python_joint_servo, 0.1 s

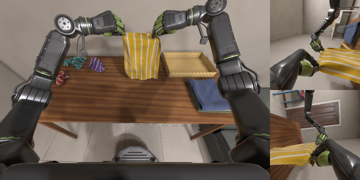R joints 75 27 -33 66 108 -81 -94, 607 -104 1140, 53 54 -65, -46 83 30, 0, tips 14 42 124, 22 52 126, 4 49 125, -13 47 122, -28 49 109. L joints 65 32 -35 85 105 -53 -79, 607 64 1150, 67 -54 -51, 26 82 -52, 0, tips 16 -40 125, 21 -53 127, 9 -52 126, -13 -47 122, -28 -49 110. Torso joints 389. Base. Head 0 52. Camera 99 0 1351, 61 0 -79, 0 -100 0
right.servo_j([1.303, 0.478, -0.575, 1.156, 1.888, -1.417, -1.648])
right.gripper.move(0.000)
right.move_thumb(0.014, 0.042, 0.124)
right.move_index(0.022, 0.052, 0.126)
right.move_middle(0.004, 0.049, 0.125)
right.move_ring(-0.013, 0.047, 0.122)
right.move_little(-0.028, 0.049, 0.109)
left.servo_j([1.132, 0.551, -0.606, 1.492, 1.828, -0.919, -1.378])
left.gripper.move(0.000)
left.move_thumb(0.016, -0.040, 0.125)
left.move_index(0.021, -0.053, 0.127)
left.move_middle(0.009, -0.052, 0.126)
left.move_ring(-0.013, -0.047, 0.122)
left.move_little(-0.028, -0.049, 0.110)
torso.move(0.389)
base.move(0.000, 0.000, 0.000)
head.move(0.000, 0.906)

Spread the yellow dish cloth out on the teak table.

right.servo_j([1.301, 0.453, -0.584, 1.087, 1.869, -1.412, -1.703])
right.gripper.move(0.001)
right.move_thumb(0.022, 0.085, 0.096)
right.move_index(0.019, 0.024, 0.111)
right.move_middle(0.005, 0.036, 0.117)
left.servo_j([1.130, 0.518, -0.607, 1.415, 1.833, -0.939, -1.450])
left.move_thumb(0.022, -0.086, 0.096)
left.move_index(0.018, -0.024, 0.111)
left.move_middle(0.005, -0.039, 0.118)
head.move(0.002, 0.905)
